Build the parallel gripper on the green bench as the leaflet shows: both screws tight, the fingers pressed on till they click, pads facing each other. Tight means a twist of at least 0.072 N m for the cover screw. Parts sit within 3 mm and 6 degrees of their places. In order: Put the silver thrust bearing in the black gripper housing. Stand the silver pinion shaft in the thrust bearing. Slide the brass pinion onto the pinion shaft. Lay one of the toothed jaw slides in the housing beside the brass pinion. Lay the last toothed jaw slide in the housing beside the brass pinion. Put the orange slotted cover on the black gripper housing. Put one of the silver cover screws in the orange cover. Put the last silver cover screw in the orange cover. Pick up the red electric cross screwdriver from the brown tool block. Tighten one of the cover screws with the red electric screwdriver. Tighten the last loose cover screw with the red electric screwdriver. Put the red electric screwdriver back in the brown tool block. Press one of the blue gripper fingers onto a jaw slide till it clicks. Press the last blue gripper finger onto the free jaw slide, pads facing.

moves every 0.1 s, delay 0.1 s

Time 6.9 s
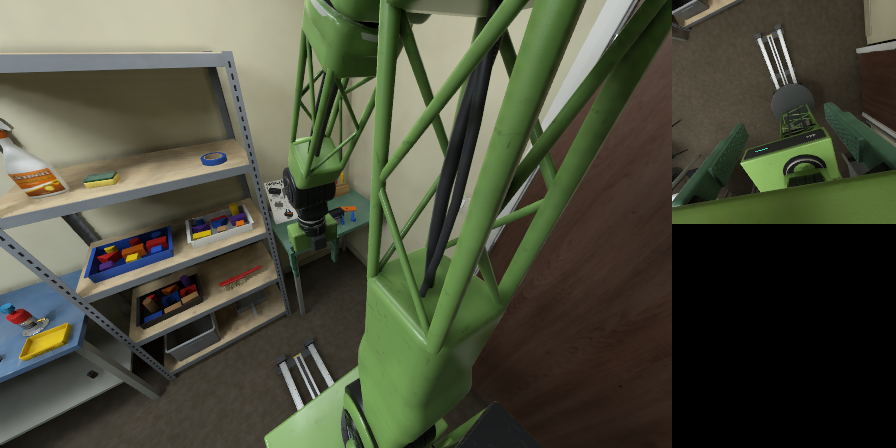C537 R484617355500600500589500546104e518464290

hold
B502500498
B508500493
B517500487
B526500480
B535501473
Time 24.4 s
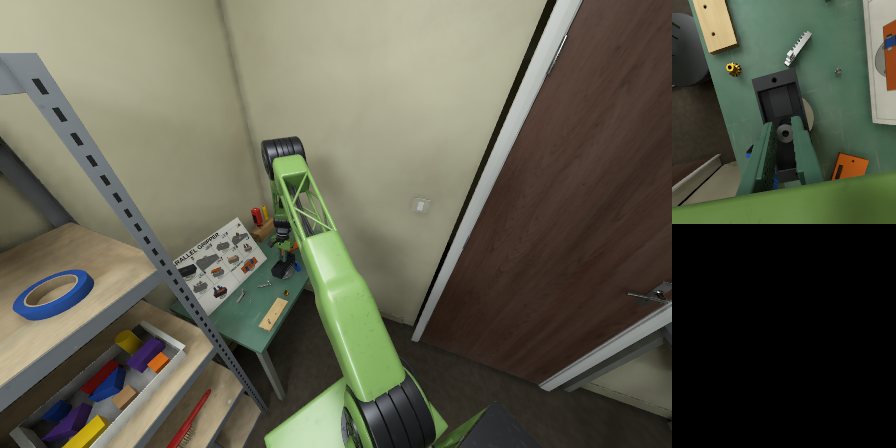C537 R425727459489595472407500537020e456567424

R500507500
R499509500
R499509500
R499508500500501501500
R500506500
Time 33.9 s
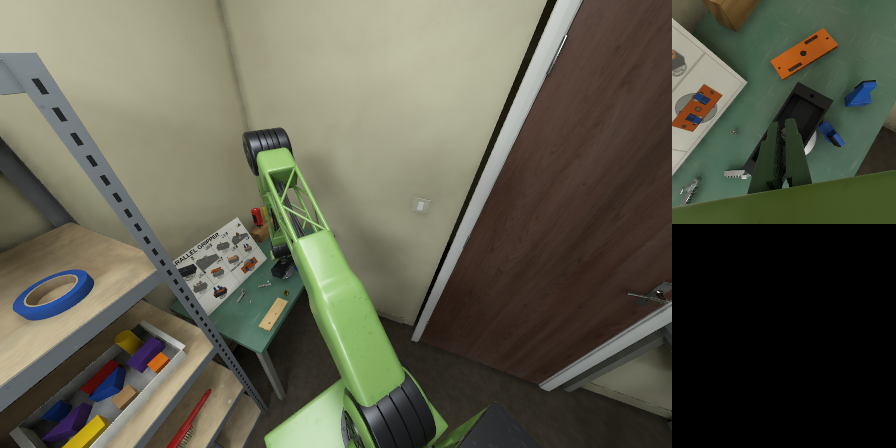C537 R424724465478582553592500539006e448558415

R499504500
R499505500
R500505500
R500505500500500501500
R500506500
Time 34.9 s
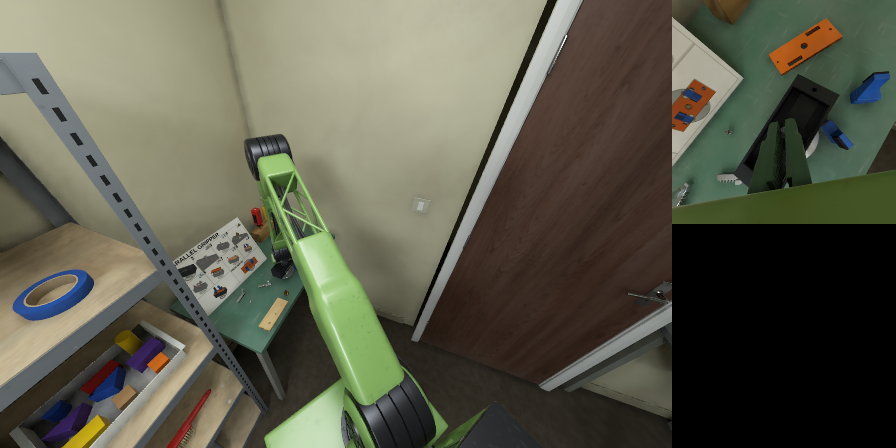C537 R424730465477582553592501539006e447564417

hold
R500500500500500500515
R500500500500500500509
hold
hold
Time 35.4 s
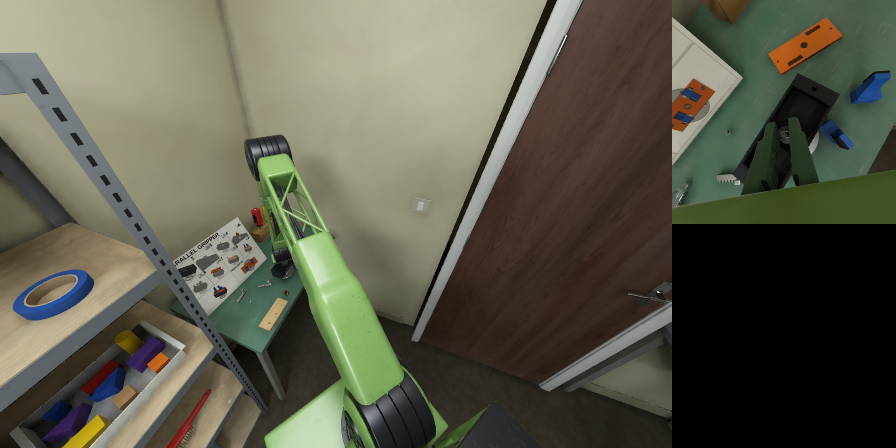C537 R424730465477582553592501539015e447564417

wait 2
R500496500
R500492499
R501485496
R502482490500498499506
R506482476501496499500
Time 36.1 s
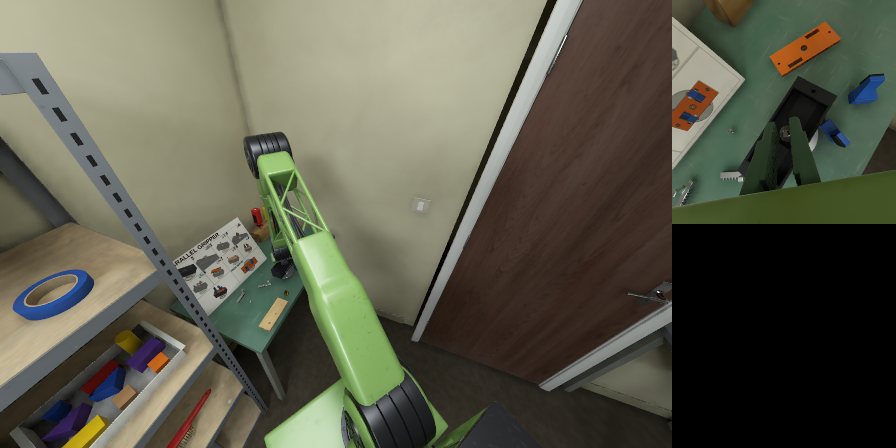C537 R424725464477582553592500539015e448558415

R509487464501494499500
R511500454501493499500
R511513449500492500510
R511527449499491500500
R510534454499492500500
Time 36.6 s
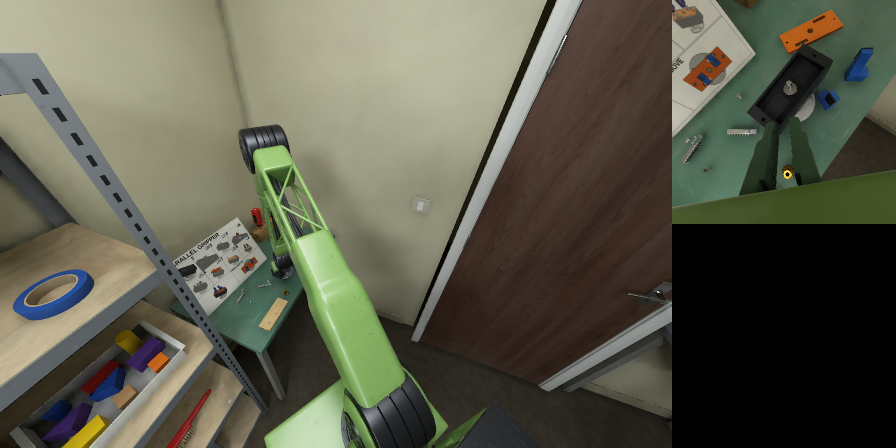C537 R429725442472581551586499551025e445560414

R508535464499494501500
R505530474499495501500
R504520485
R501512493
R500505498
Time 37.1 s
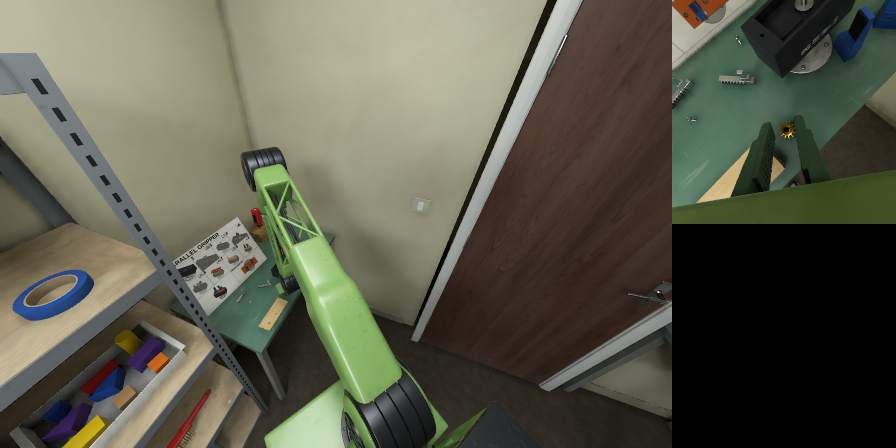C537 R433740427467582547581500558025e440576419

hold
hold
hold
hold
R500502501
R499504501
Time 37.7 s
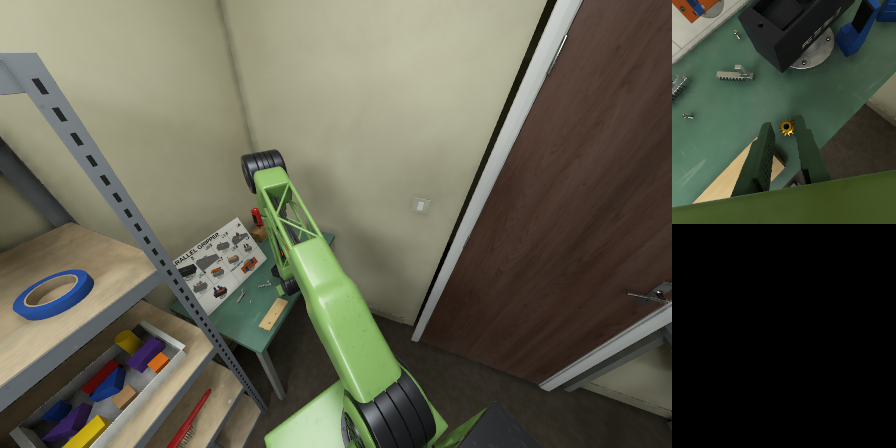C537 R433740427467582547581500558025e440576420

R499508502
R498511503
R498512504
R497511503
R498509502
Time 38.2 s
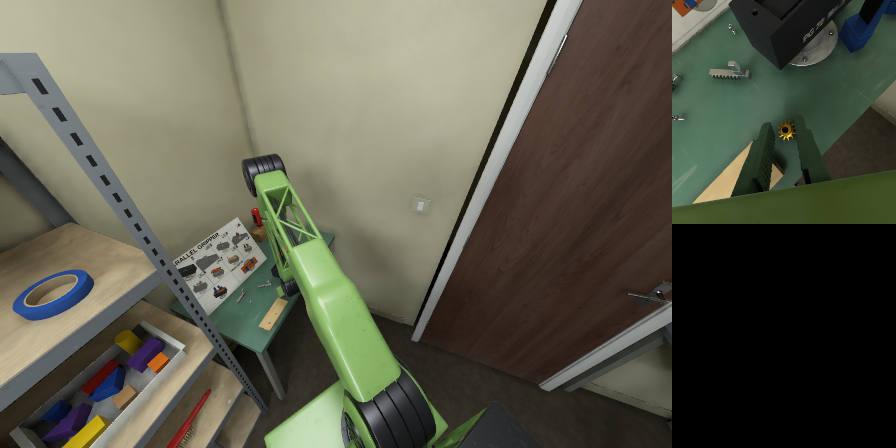C537 R432745428467582547581500558025e439582421

R499506501
hold
hold
R500500500500499500482
hold
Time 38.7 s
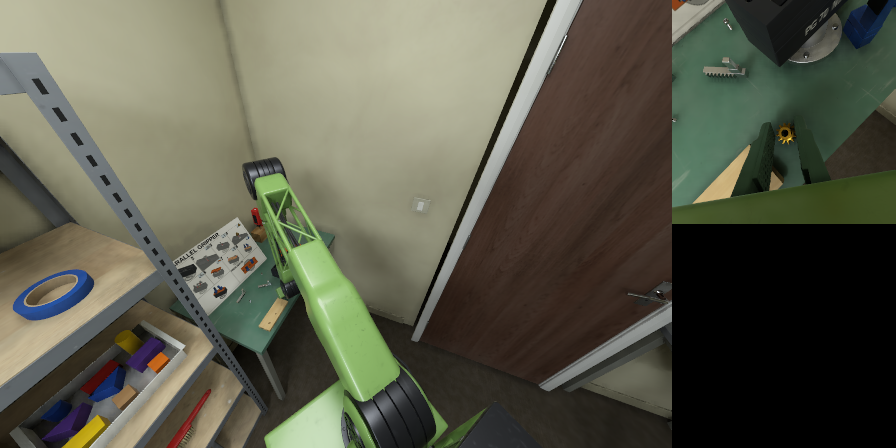C537 R431748428467582547581500558025e439583422

hold
hold
hold
hold
R500500500500500500495
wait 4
R501497500
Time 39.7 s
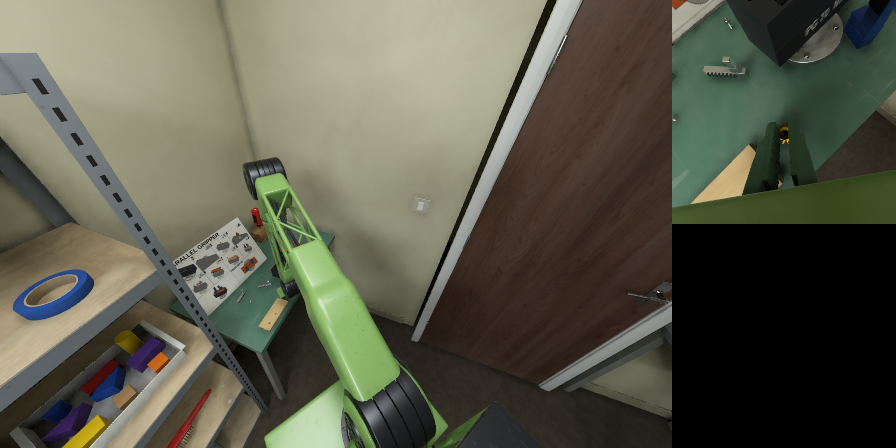C537 R431748428466582547581500559012e439583422

R501493499
R501486499
R501479501
R500470509
R497462518
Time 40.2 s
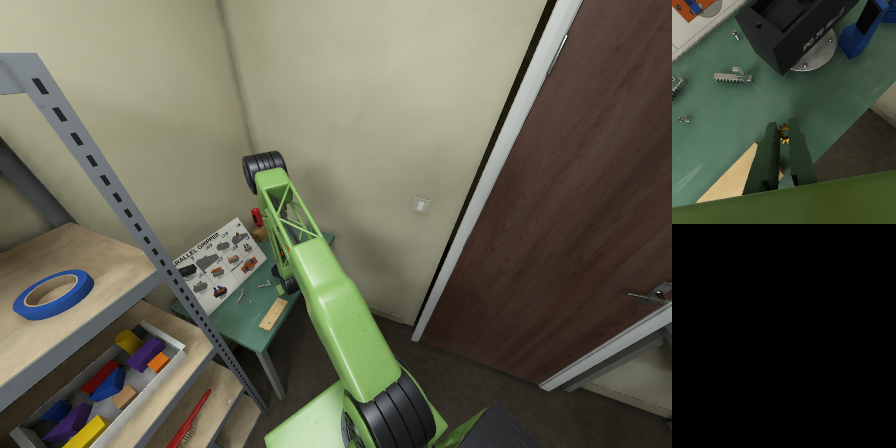C537 R432738430466582547581500559012e442573419

R494458527500499500500
R492457533500498500500
R491463539
R489473542500499500500
R488487545500499500500
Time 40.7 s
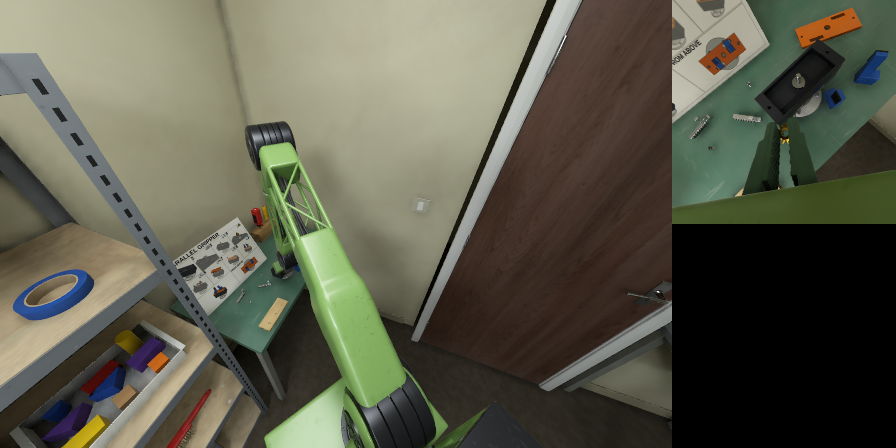C537 R427718448465582546580500561012e452551413

R489498544500499500500
R491505535
R494508524
R497507512
R499505505
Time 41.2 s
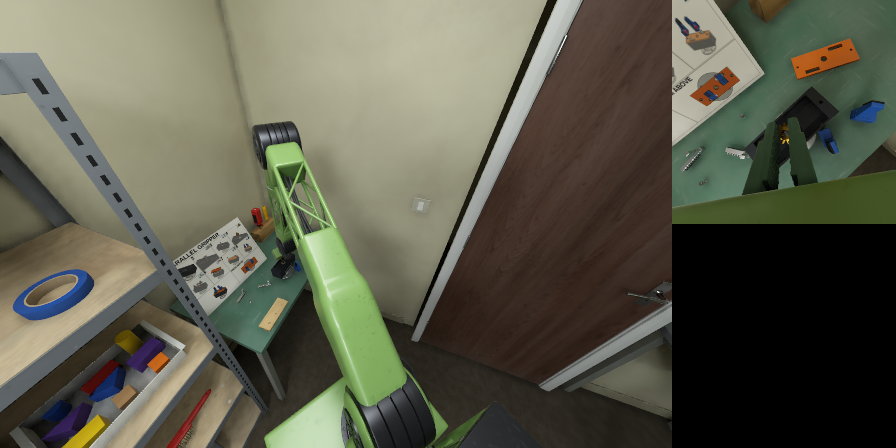C537 R423720464465582545579500561012e455555416

R500502500500499500500
hold
hold
R500500500
hold
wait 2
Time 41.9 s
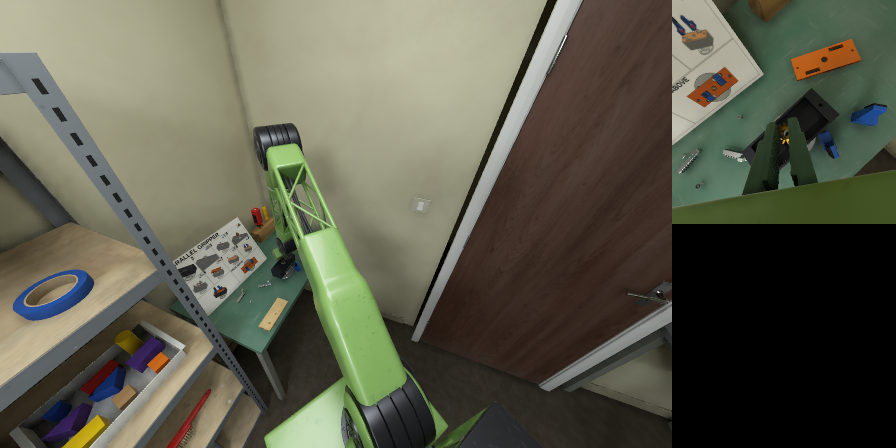C537 R423721465465582545579500562012e455555417

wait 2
R500502500
R501504499
R501505499
R501506500
R500507500
R500508500
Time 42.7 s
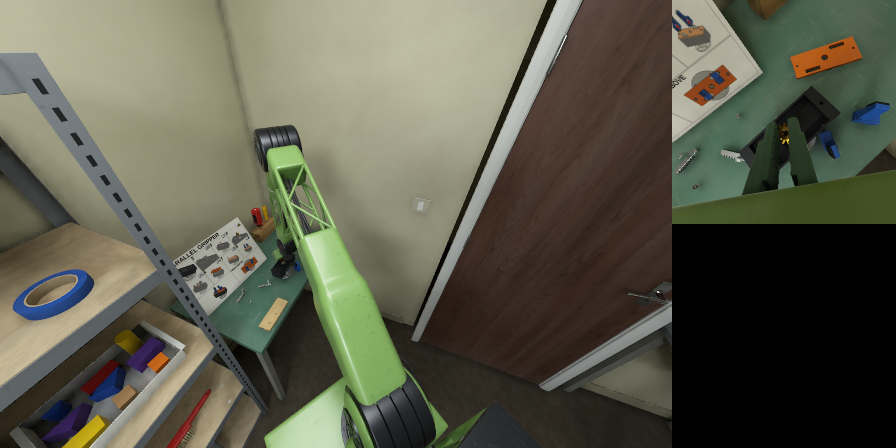C537 R423723465465582545579500562012e455558418

R500508500501500500500
R500509500
R500508500
R500505500
R500502500
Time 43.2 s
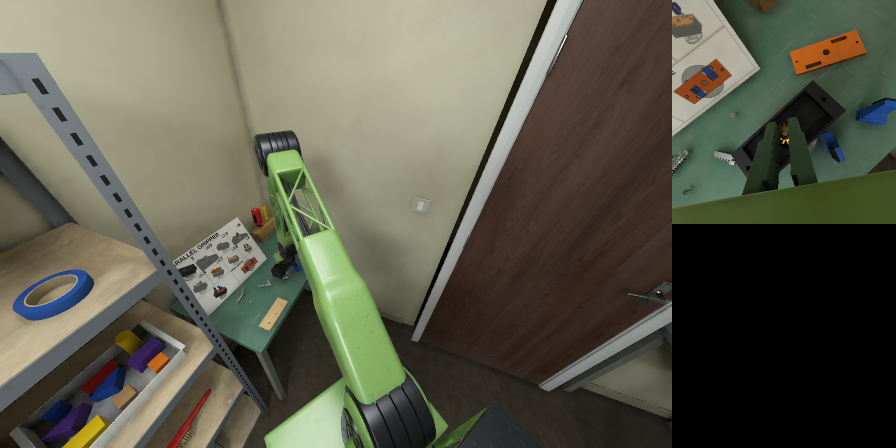C537 R423728465465582546578500562012e454562420

R500501500
hold
hold
R500500500500500500514
R500500500500500500509
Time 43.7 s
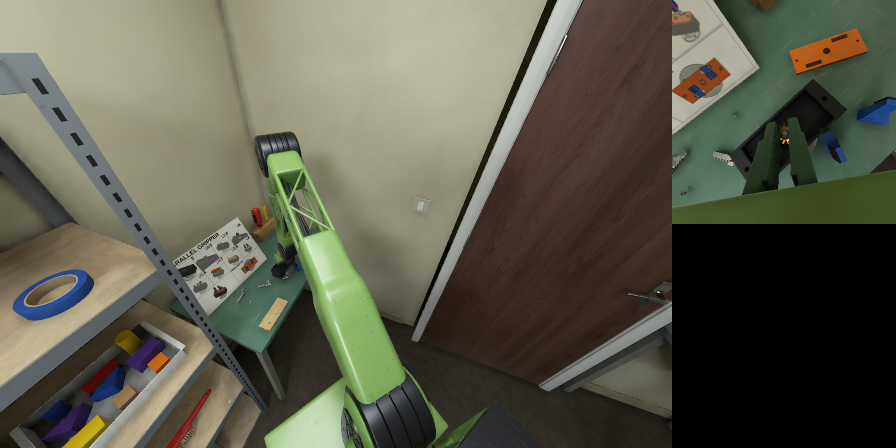C537 R423728465465582546579500562012e453562420

hold
hold
hold
hold
hold
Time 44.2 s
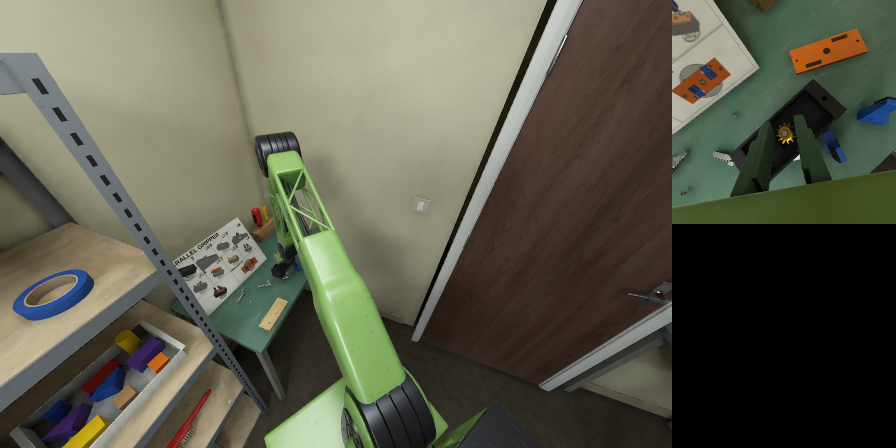C537 R423728465465582546579500562025e453562420

hold
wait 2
R500497500
R499492499
R495485496500498500500
R489480491500495501500
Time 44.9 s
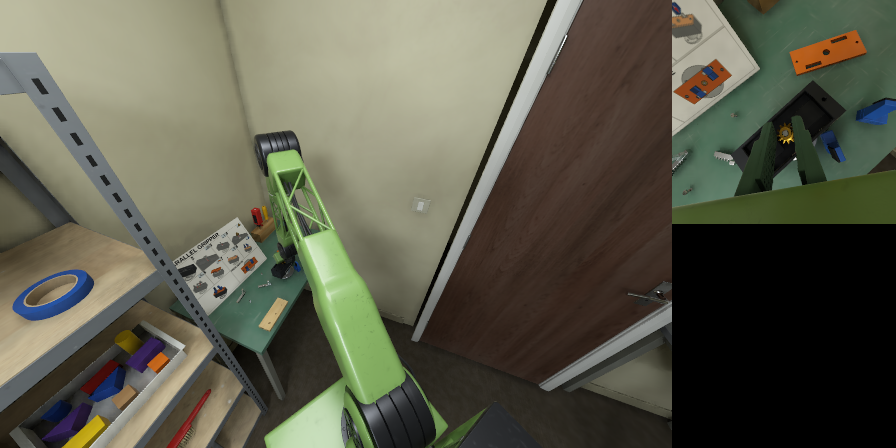C537 R423726464464582545578500562021e454559418

R478478482501491501500
R468482473502488501500
R459493466501484501500
R456504463500482501500
R454515461500481501500
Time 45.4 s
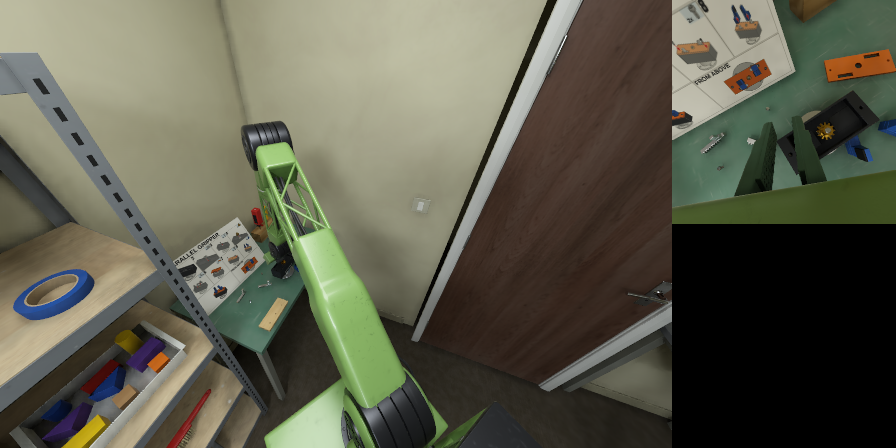C537 R407718451454580538563499578021e444554410

R453522459500481501500
R455525460500482501500
R458525463500483501500
R466522470500486502500
R476519478500489502500
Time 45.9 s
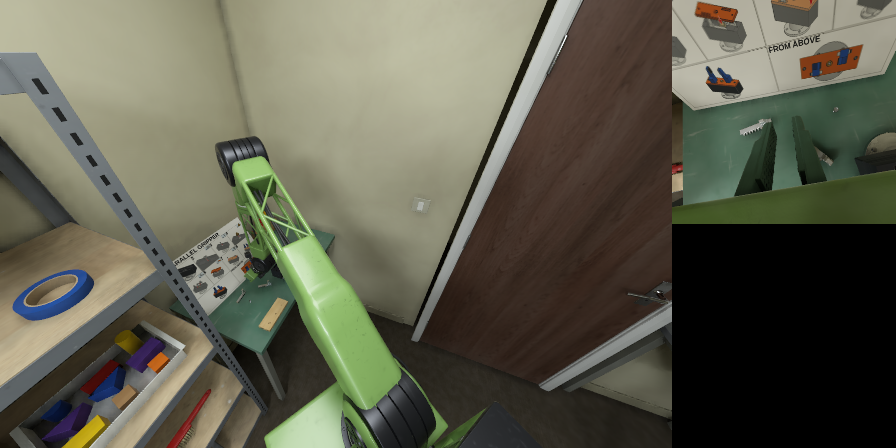C537 R383730431443579521534499594021e427566406

R487513488500494501500
R494508495
R498503498
R500501500
hold
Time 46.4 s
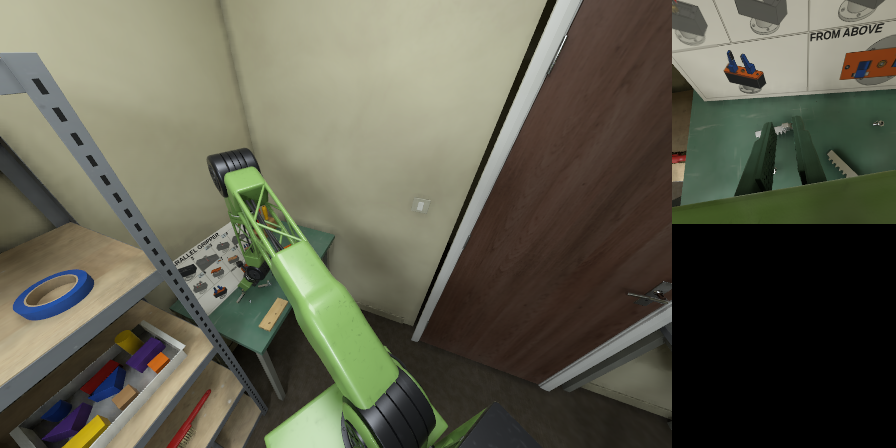C537 R378735426441579517527500596021e423570405

hold
R500500500500499500500
hold
hold
hold
R499502500
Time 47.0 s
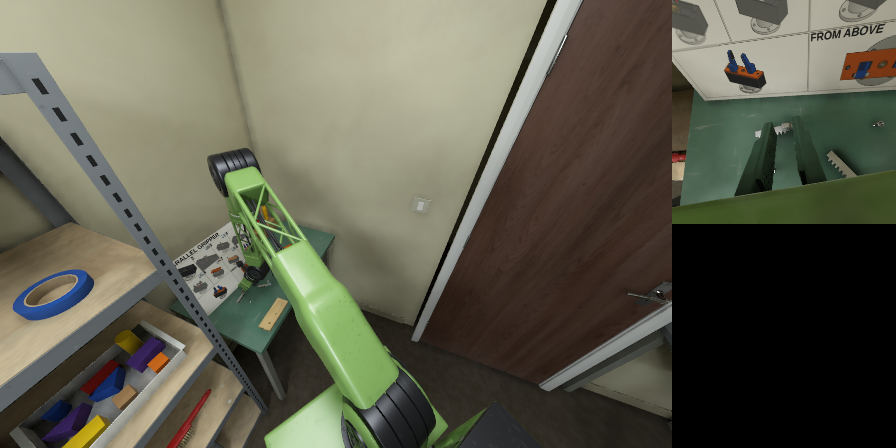C537 R378735426441579517527500596021e424570405

R499504500
R498507500
R496510501
R495513501
R495514501
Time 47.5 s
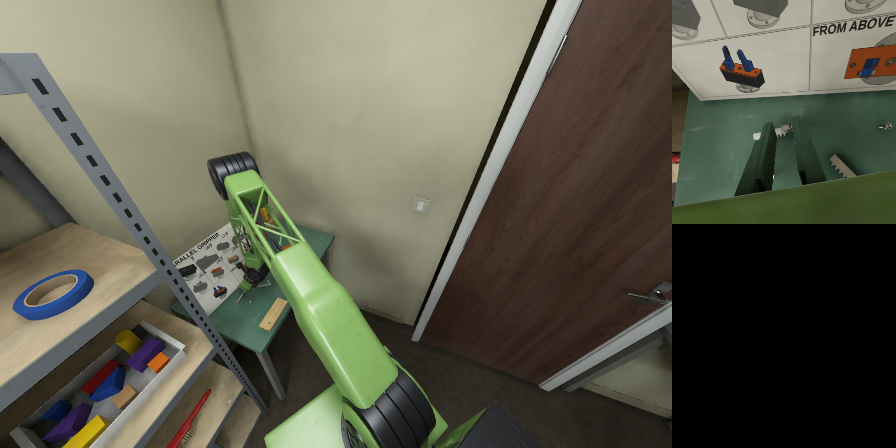C537 R376739426441579516526500596021e422575406

R495512501500499500500
R496511501
R497508500
R498505500
hold
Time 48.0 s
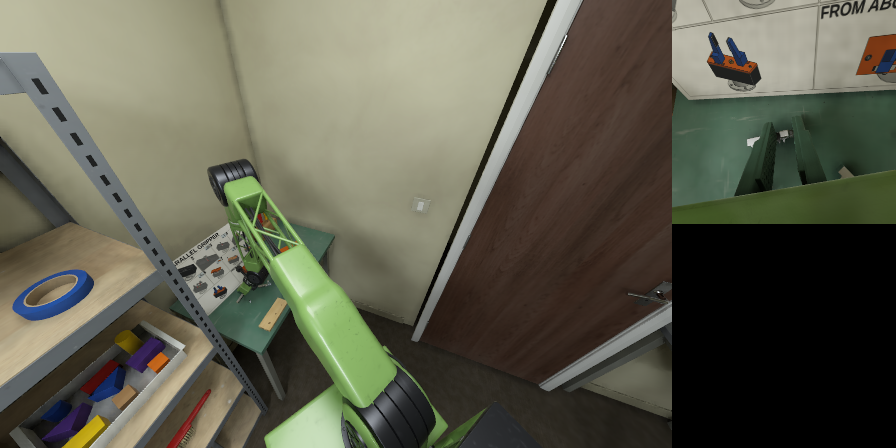C537 R374744426440579516526500597021e420580407

hold
R500500500500500500478
hold
hold
hold
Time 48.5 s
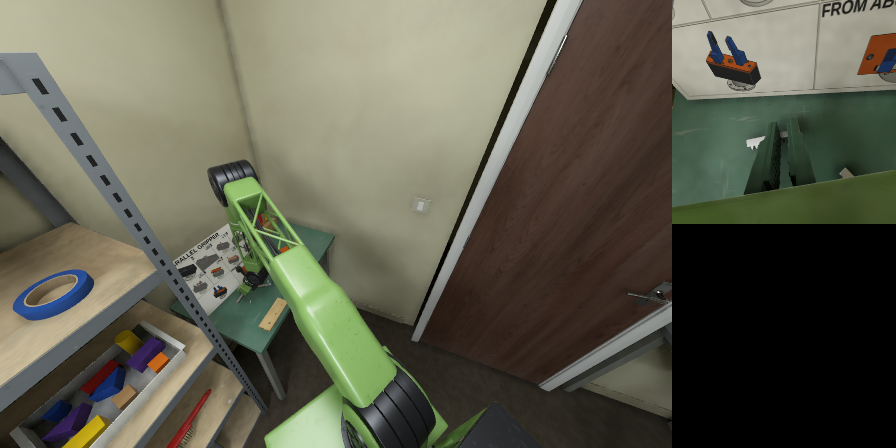C537 R374745426440579516526500597009e420580407

hold
hold
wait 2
R501496500
R503492500
R508485502
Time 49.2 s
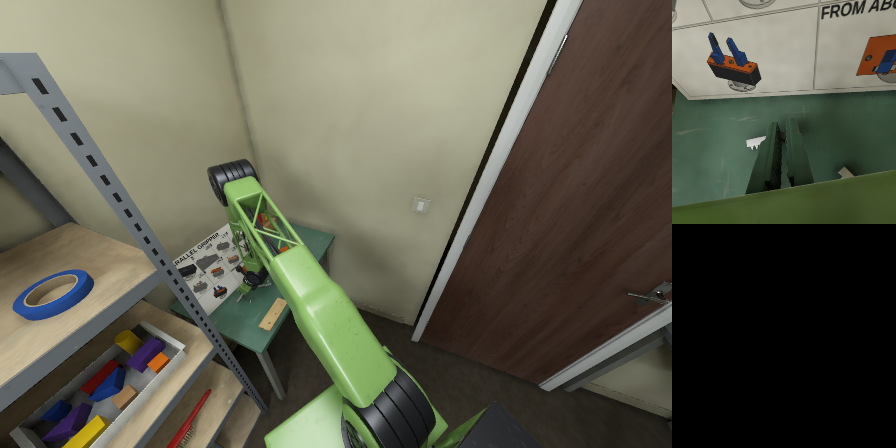C537 R375743426440579516526500597008e420578407

R513479507499501500500
R520474516
R526471525499502501500
R533469534499503501500
R536469539499503501500
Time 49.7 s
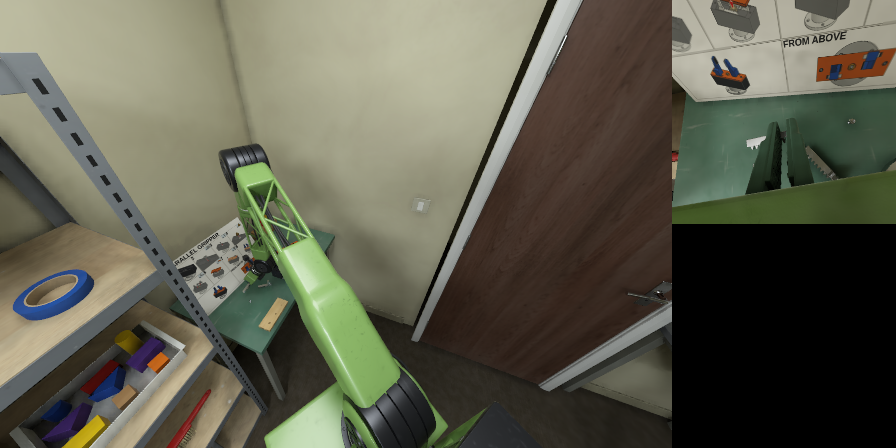C537 R387729437440578517529501596008e435565411

R538472541500503501500
R539477543500503500500
R541483545500504499500
R542488545500504499500
R539495542501503500500
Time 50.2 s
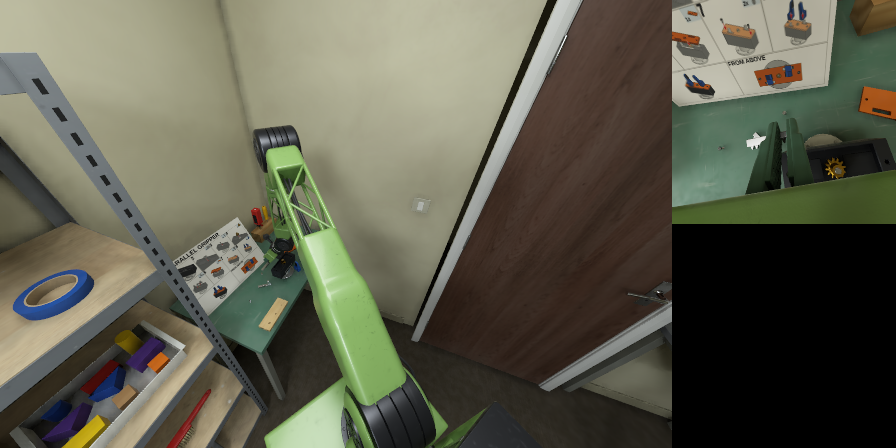C537 R409718460442579520535502594008e459556419

R534501537501503499500
R523506527
R514509516
R507509508501501500500
R502506502
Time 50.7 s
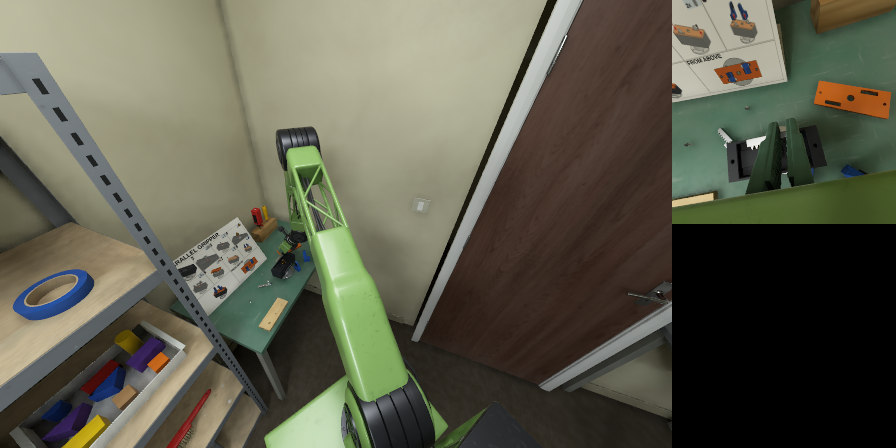C537 R420721473443579523538500593008e469560426

hold
hold
hold
hold
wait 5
R500502500500499500500
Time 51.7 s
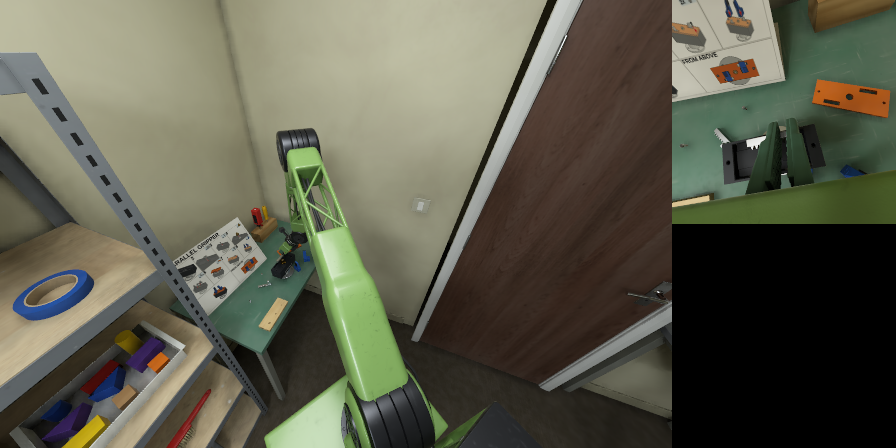C537 R420721473443579523538500593008e468561426

R500505500
R500506500
R500506500
R500506500
R499507501500500501500
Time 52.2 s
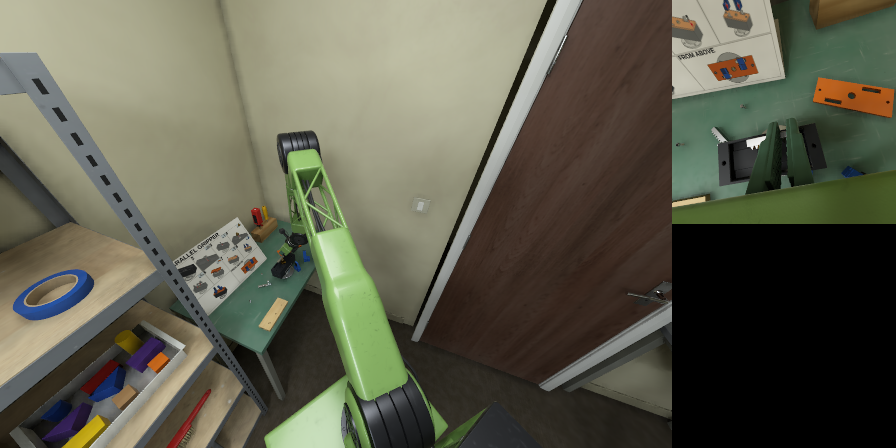C537 R420724473443579523537500593008e468564427

R499505500
R500503500
R500502500
hold
hold
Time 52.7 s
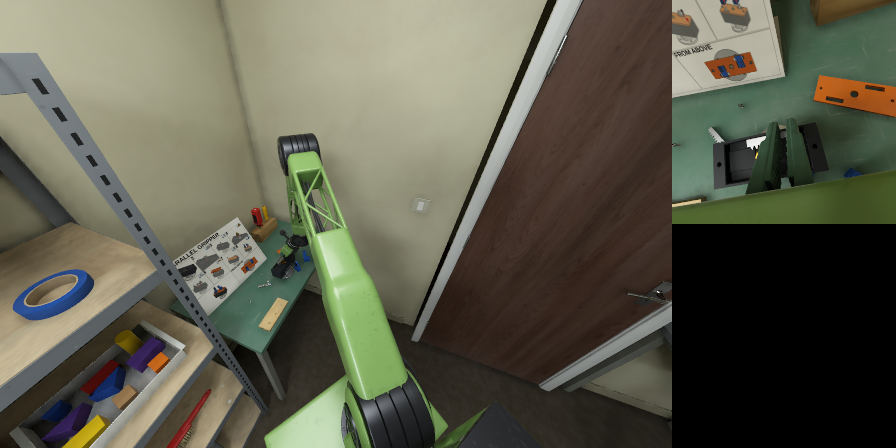C537 R420726473442578523537500593008e468565428

hold
R499500500500500500515
R499500500500500500507
hold
hold
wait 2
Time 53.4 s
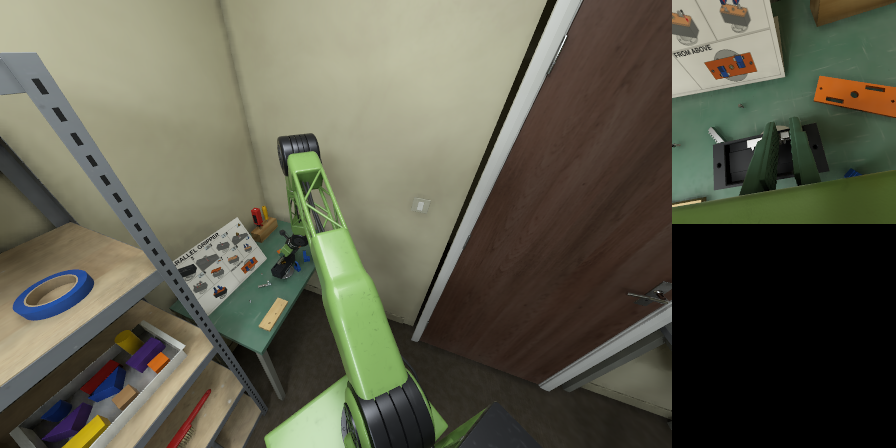C537 R420726473442578523537500593016e468565428

R500497500
R500493500
R500486499500502498500
R499480497499505497500
R496479489497510494500
R493484481495514491500
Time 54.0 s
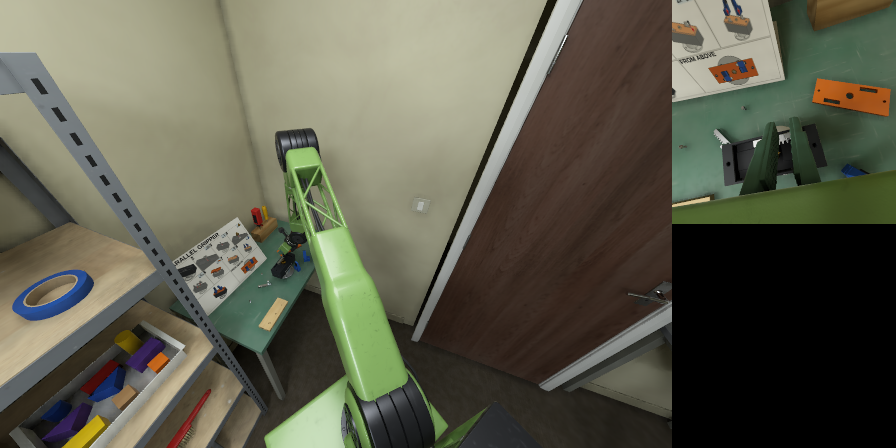C537 R420719472446580525542500591016e465556422

R487491470493517488500
R485497461491519487506
R483501456490520487500
R482504456489520487500
R485511460488521488500
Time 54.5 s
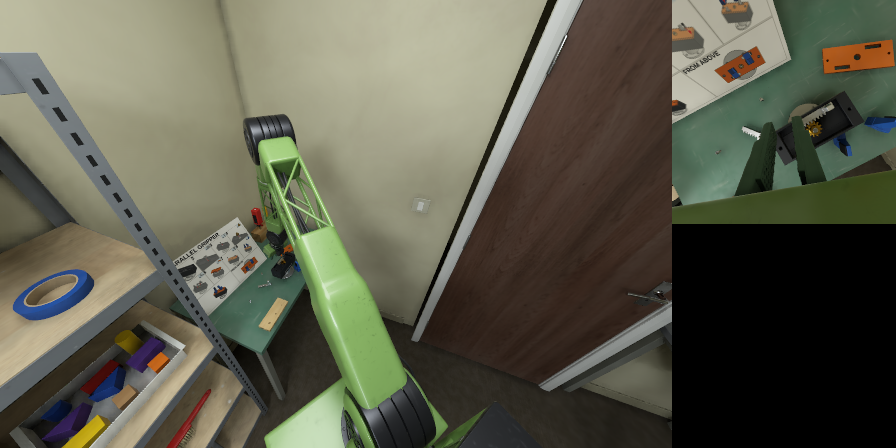C537 R412716453473593525570501572022e445547406

R489519467487522489500
R494529477486523490500
R497536485486522492500
R499536491488519494500
R501531495491515496500
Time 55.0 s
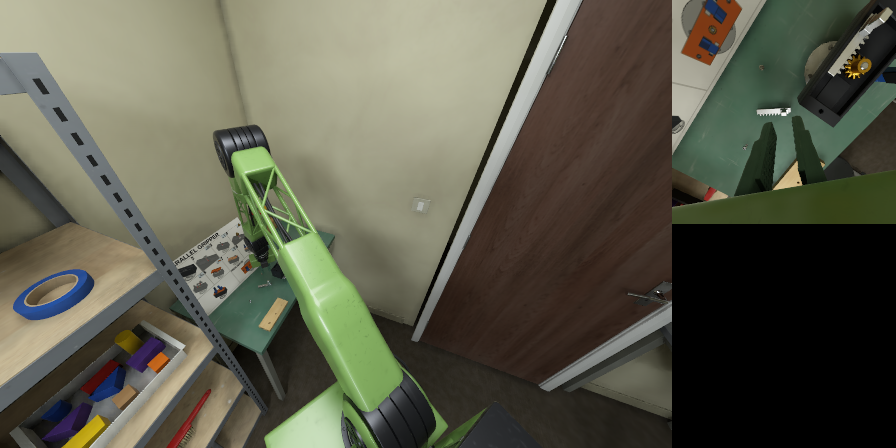C537 R408730440497600507593500538022e432559405

R501521498494509498500
R501512500
R500504500
hold
hold
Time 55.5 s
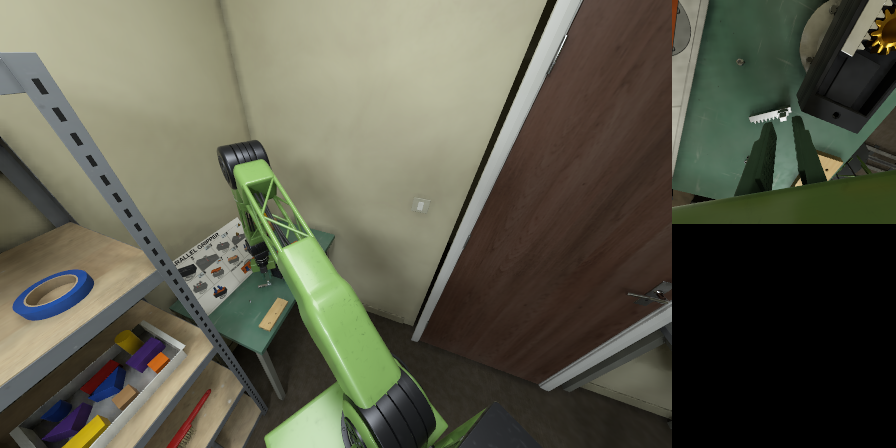C537 R408738439500600500596500527022e431565408

hold
hold
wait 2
R500503500
R500506500
R499510500
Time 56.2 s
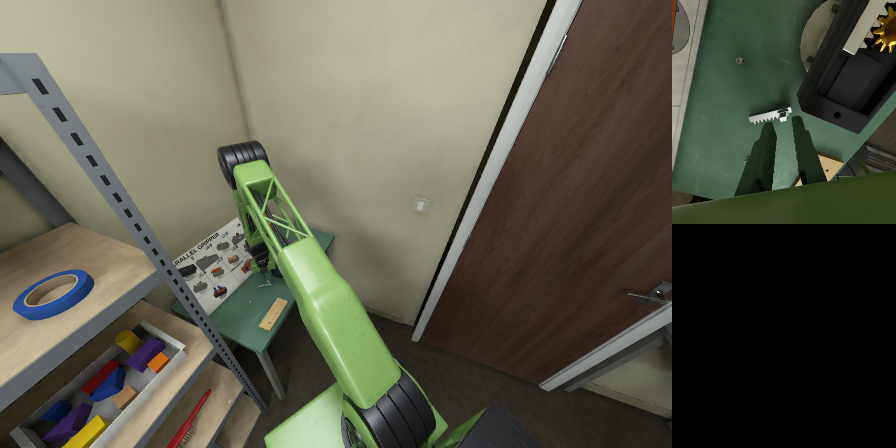C537 R409739439500600500596500528022e430566408

R499514500
R500516500
R500515500
R500511500
R500508500
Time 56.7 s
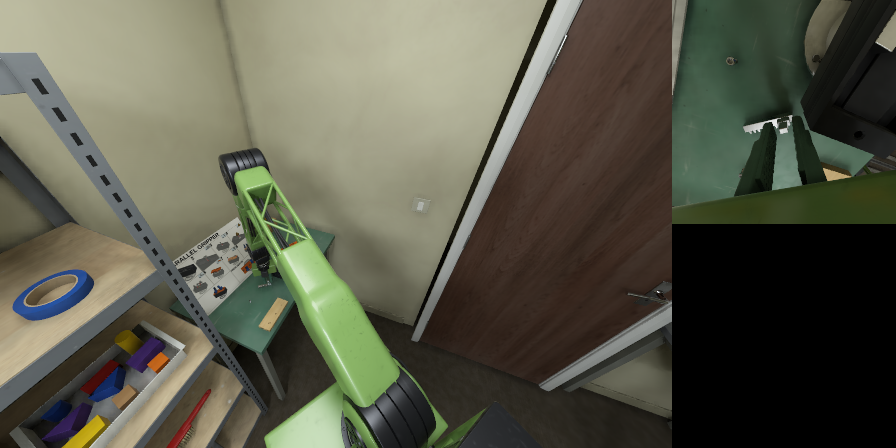C537 R408746439500600500596500528022e429573410

hold
hold
R499500500500500500478
hold
hold
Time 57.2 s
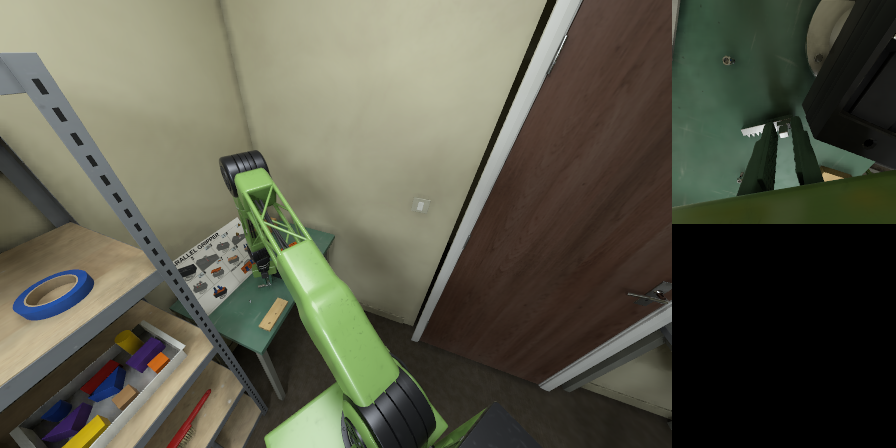C537 R408747439500600500596500528009e428574411

hold
hold
hold
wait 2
R500496500
R500491500500501500500
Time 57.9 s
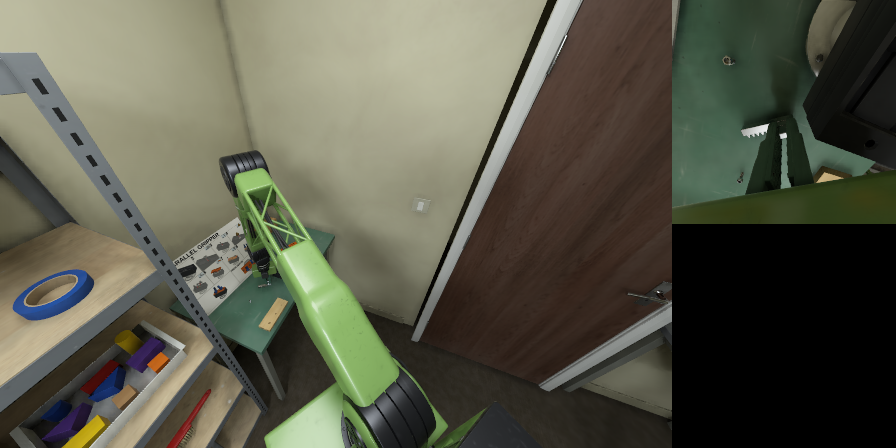C537 R408747439500600500596500528008e428573410

R500485500500503500500
R501481500500507500500
R501478501500513500500
R501477501500519501500
R501479501500524501500
